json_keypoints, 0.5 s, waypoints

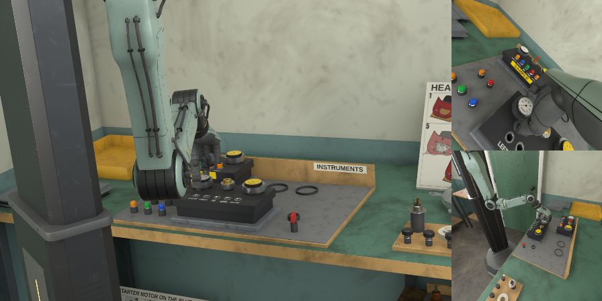R 387 402 106, 0 0 -100, 68 73 0, 43, tips 20 13 149, 19 99 150, 8 52 89, -13 48 80. Base. Camera -476 -1279 747, 47 83 -29, 85 -51 -9
{"arm": {"points": [386.9, 402.5, 225.8, 365.3, 378.8, 105.9, 408.7, 425.1, 105.7], "thumb": [19.7, 13.1, 148.9], "index": [19.2, 99.1, 149.7], "middle": [8.2, 52.2, 89.0], "ring": [-13.2, 48.2, 79.7]}, "base": [0.0, 0.0, 0.000]}

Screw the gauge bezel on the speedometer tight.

{"arm": {"points": [387.4, 402.7, 225.0, 383.1, 371.1, 105.0, 392.3, 434.3, 105.0], "thumb": [19.7, 13.2, 148.9], "index": [19.2, 99.7, 149.7], "middle": [8.2, 52.4, 88.3], "ring": [-13.2, 48.2, 79.8]}}
